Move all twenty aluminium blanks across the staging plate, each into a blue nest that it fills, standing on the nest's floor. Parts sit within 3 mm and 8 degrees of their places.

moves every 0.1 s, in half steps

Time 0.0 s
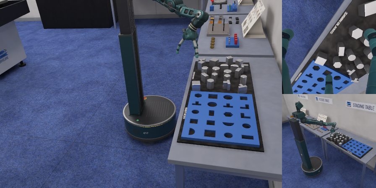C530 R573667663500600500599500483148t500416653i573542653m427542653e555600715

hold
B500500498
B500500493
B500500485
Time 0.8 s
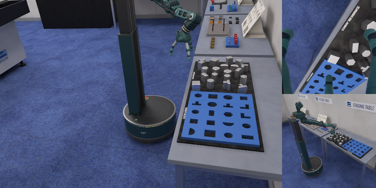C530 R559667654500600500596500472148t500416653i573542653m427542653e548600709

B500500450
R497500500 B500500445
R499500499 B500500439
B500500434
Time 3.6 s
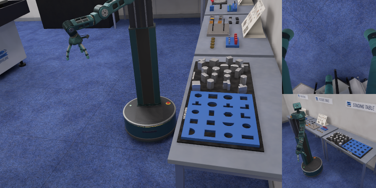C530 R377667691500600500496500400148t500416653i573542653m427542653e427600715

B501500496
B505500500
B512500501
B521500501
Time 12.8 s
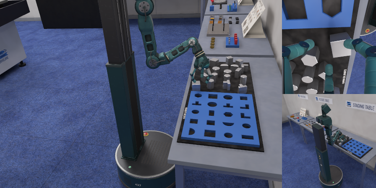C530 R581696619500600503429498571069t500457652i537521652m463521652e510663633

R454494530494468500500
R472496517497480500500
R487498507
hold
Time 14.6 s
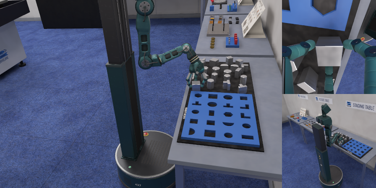C530 R576706622500600500421500561061t500462652i534519652m466519652e497663633

Rt500511500i490494500m510494500
Rt500502500i496498499m503498499
Rt500509497i486492495m511494496
Rt500517494i477487490m520489491
Rt500519493i475485489m522488490
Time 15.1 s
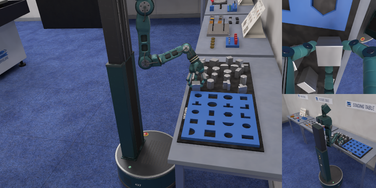C530 R576706622500600500421500561054t500465652i531518653m471517652e497663633

R500496500i476486489
R500476500
R503452497m520489491
R510432490
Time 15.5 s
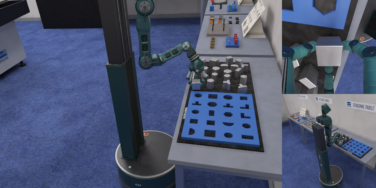C530 R576701622500600500421500561053t500465652i531518652m472516651e499663633

R518420481499502501500
R535434464499506501500
R552458444500510500500
R559482423501512501500
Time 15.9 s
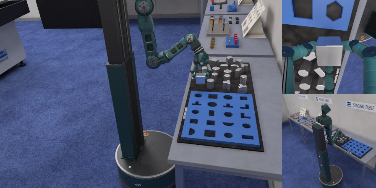C530 R583688614500600500423500564053t500465652i531518652m472516651e512663632

R558500412500512500500
R551530413499510499500
R539554423499510499500t500518493i477485490m519489492
R523554445i477485490
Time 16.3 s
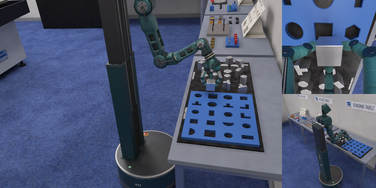C530 R594694596499600501429499570052t500465652i531518652m472516651e523661627

R512540467499504499500i477485489
R506522486i477485489
Ri477485489
Ri477485490
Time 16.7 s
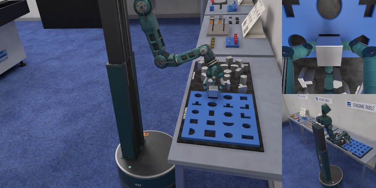C530 R596700592500600500430499571052t500465652i531518652m472516651e524661626

Ri477485489
Ri477484489
Ri477484489
R500500500i478484489
R500504497500502500500i478484489
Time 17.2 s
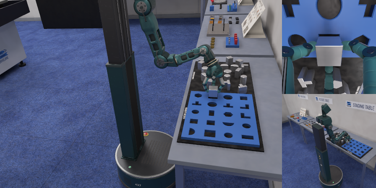C530 R596700592500600500430500571052t500465652i531518652m472516651e524661626

R500506497i478484489
R500508500i478484489
R500508500i478484489
R500510500i478484489
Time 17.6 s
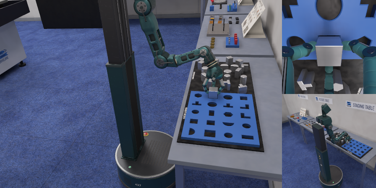C530 R596702591500600500431500572052t500465652i531518652m472516651e523661626

R500508500i478484490
R499508501i478483490m518489492
R499508501i478483490
R500510500i478483490
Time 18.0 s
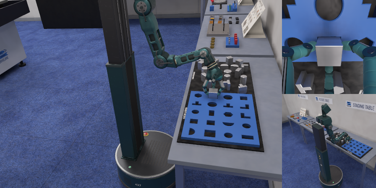C530 R596705591500600500431500572052t500465652i531518652m472516651e523661626

R500510500i478483490
R499508499i478483490
Ri478483490
Ri478483490
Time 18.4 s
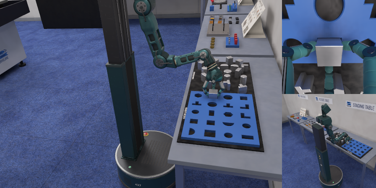C530 R596706591500600500431500572052t500465652i531518652m472516651e523661626

Ri478483490
Ri479483490
R500504500t500511497i487489495m511493496
R500502500t500502500i498498500m502499500
R500494500t500499500i501500500m499500500
R500474500t500499500m499501500
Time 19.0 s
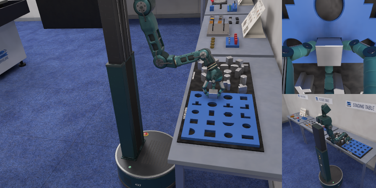C530 R596706591500600500431500572055t500463652i532519652m471517652e523661626

R501452504t500499500i501501500m498501500
R502440516t500498500i501501500m498501500
R503448537500498500500t500495500i504502500m494504500
R506470565500496500500t500495500m493504500
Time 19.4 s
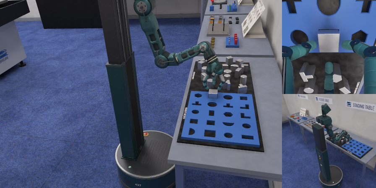C530 R596695595500600500430501572060t500461652i534520652m469518652e525661626

R509492590501494501500t500496500i503502500m494503501
R513502610501494501500
R513502621500494500500
R511500623500492500500
